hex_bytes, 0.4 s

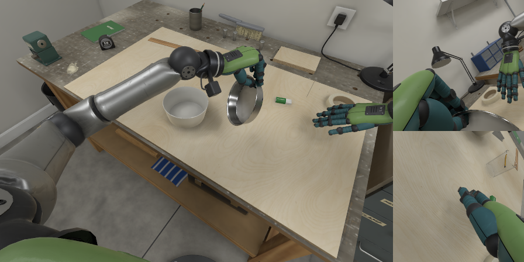R 482 516 380, 19 98 9, -87 12 48, 28, tips 55 104 74, 27 143 97, 5 151 105, -17 145 98, -40 122 85. L 174 355 446, 63 77 14, -72 64 -28, 0, tips 14 -32 124, 21 -42 123, 3 -44 123, -13 -46 122, -28 -49 109. Camera 1444, 0 79 61, 100 0 0

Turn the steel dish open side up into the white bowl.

7EA7E37C4800800800B558008008008008008008008008008008008008008008005829046A34D27626E4FFF800800800800800800800800800800800800800800800
